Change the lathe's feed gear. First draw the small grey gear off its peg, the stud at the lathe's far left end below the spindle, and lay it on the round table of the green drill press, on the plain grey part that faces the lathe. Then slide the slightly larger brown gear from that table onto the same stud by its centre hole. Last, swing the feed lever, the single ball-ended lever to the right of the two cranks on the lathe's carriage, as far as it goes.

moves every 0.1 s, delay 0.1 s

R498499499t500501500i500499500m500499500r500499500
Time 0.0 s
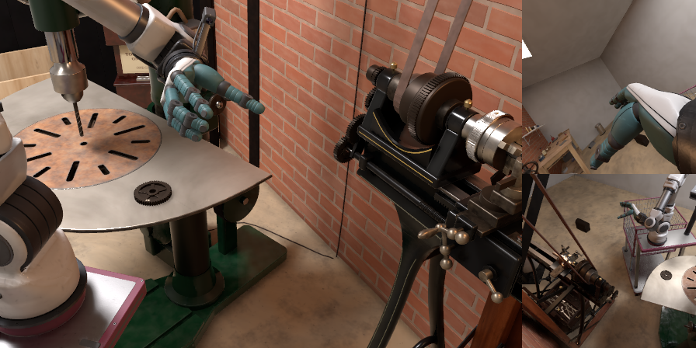C534 R489580404576522438445470422096t515488623i521606624m504606625r487607622e396526419

R500498501500498500500t500508501i500492501m500495500r500494500
R504497504499496500500t500509503i500495502m500497501r500494500
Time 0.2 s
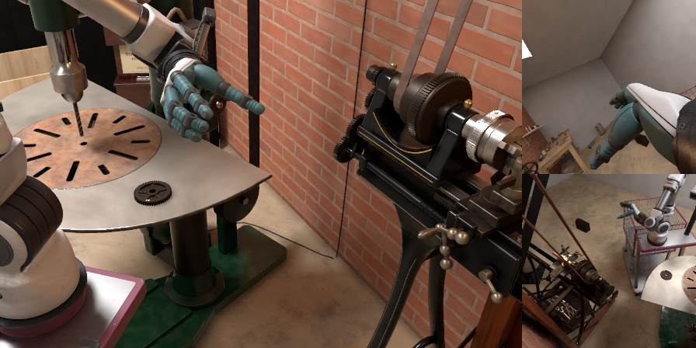C534 R489580404576522439445470422096t515489623i521604625m504606625r487606622e396526419

R508496507498493500500t500507501i500493501m500495500
R511495510498490500500i500496500m500496500r500495500
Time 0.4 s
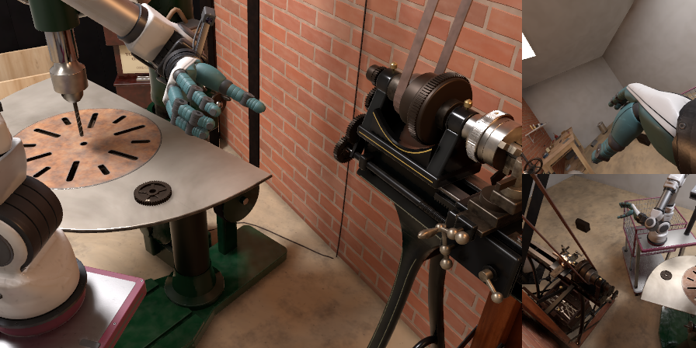C534 R491580405578521441448469420092t515495625i521601626m504603626r488601622e396526419

R514494513497487500500i500499499
R518493516496485500500m500496500
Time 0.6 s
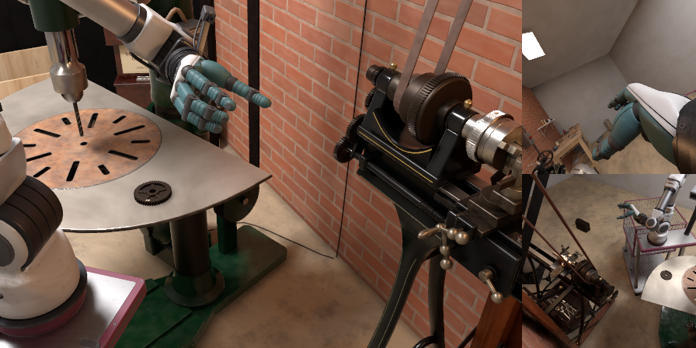C534 R494579408582521447455468417085t515498625i521595627m504600625r488599622e395526419

R520493518496483501500t500501500i500502499m500499500
R519493520496482501500t500513501i500494501m500496500
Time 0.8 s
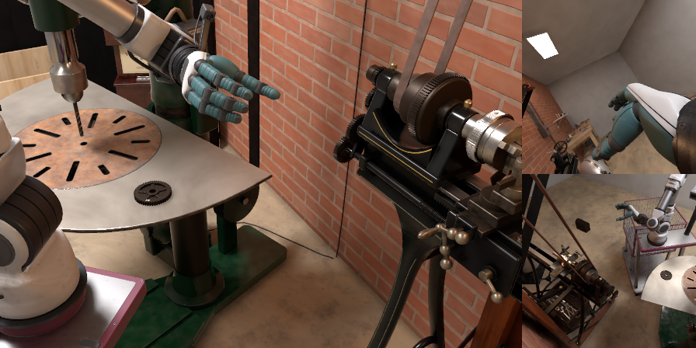C534 R500577413589519459468464412085t515498625i521599625m504598625r488597622e394526419

R519494523495481501500t500501500i500498500m500499500
R518495524494481502500t500507501i500495501m500497500
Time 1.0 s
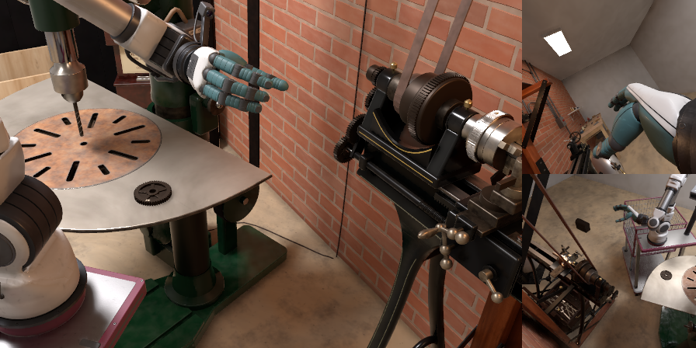C534 R503576417593519468477462411077t515503625i521595626m504597625r488597622e393526419

R516495526494481503500t500493499i500501500m500499500
R514496527494482503500i500501500m500500499
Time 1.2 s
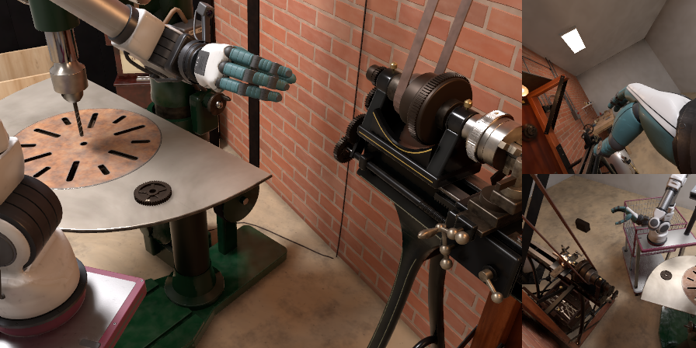C534 R507576423596520480490457410076t515504625i521594626m504596625r488597622e392527418

R513497529493482503500m500501500
R513498530493482503500
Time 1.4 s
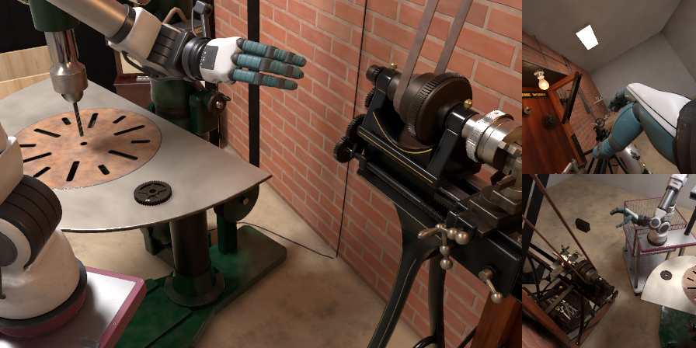C534 R511575430597521492503453412081t515499625i521595626m504595625r488597622e391527418

R511499531493482504500
R508500531492483504500e496501502
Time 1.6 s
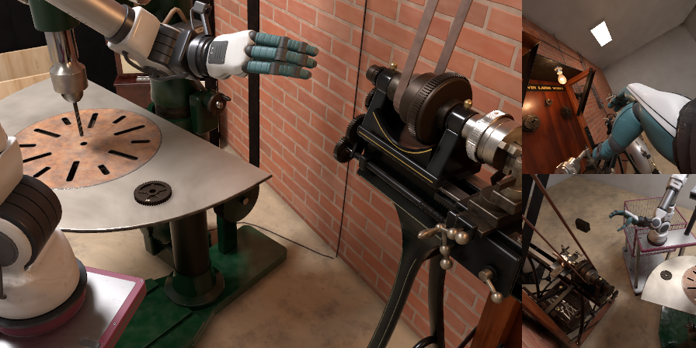C534 R514575437597524503515448416083t515498624i521596626m504596625r488597622e391527418

R506501532492483504500
R505503532492483504500
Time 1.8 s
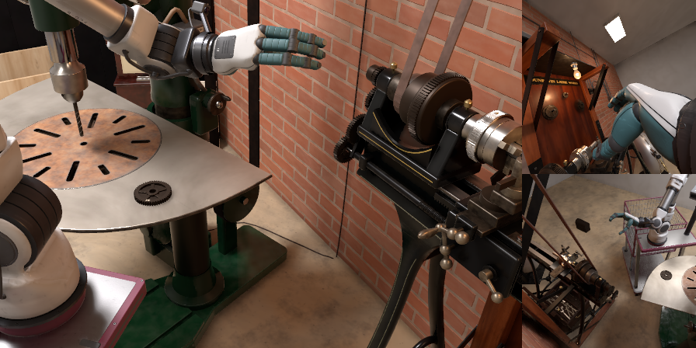C534 R516576444595527513527444422083t515498624i521596626m504596625r488597622e390527418

R504504533491483505500
R502505532491484505500
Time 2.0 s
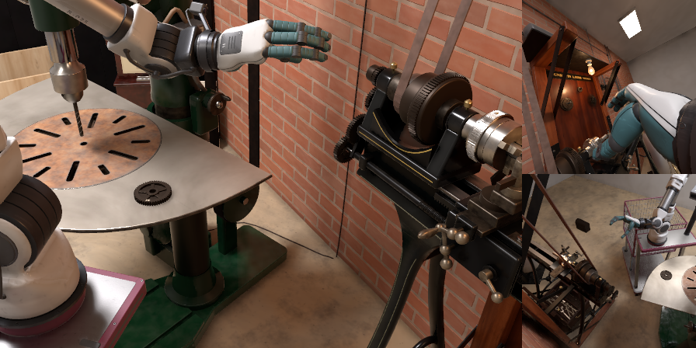C534 R517577452592531523538440429083t515498624i521596626m504596625r488597622e390527418

R500505532491484505500
R499506531490484505500
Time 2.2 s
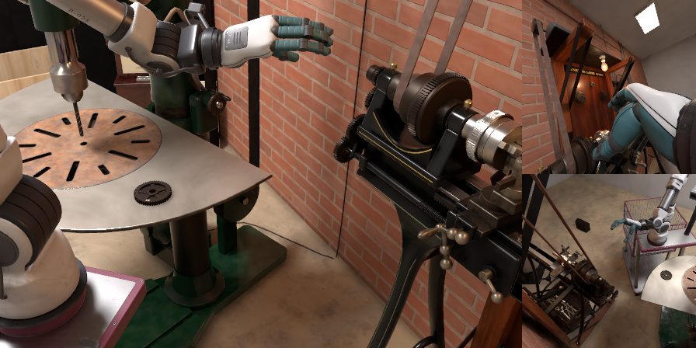C534 R517579459587537531548437439083t515498624i521596626m504596625r488597622e391527418

R498507530490485505500
R497509530490485505500
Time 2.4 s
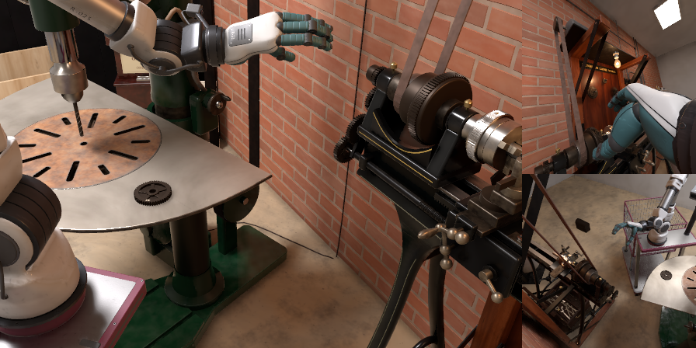C534 R517581466582543538557435450083t515498624i521596626m504596625r488597622e391527418

R495510530489485505500
R493511529489485505500
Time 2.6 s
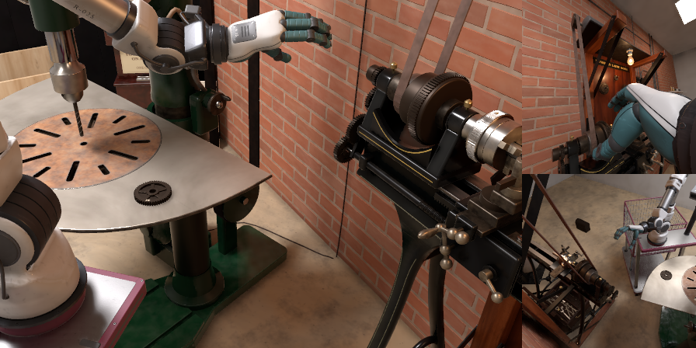C534 R517584473576549543564434461083t515498624i521596626m504596625r488597622e392526417

R492511527489485505500
R492512526488485505500
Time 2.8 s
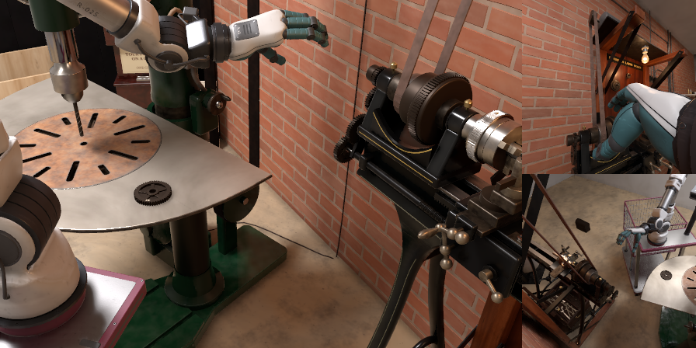C534 R515587480569555546570434474083t515498624i521596626m504596625r488597622e393526417

R492512525488486505500
R491513524488486504500
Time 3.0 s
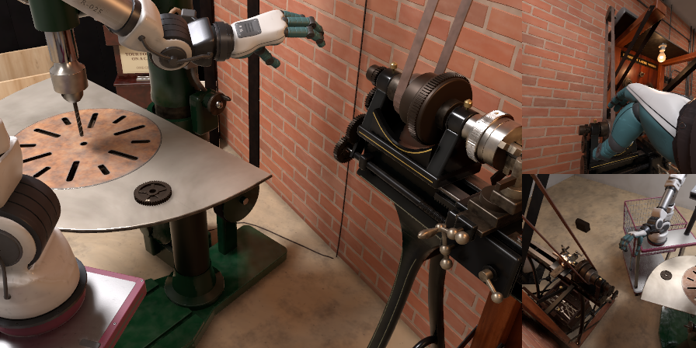C534 R514590485562562548575435488083t515498624i521596626m504596625r488597622e394526417

R490514522487486504500
R490514520487486504500
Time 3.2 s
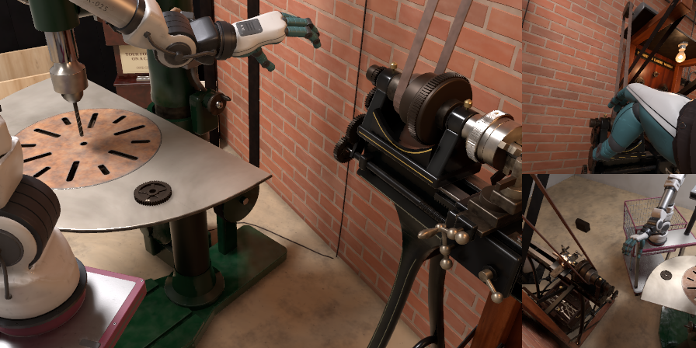C534 R512593491555568548577437501083t515498624i521596626m504596625r488597622e396526417

R489514519487486504500
R489515517487487504500
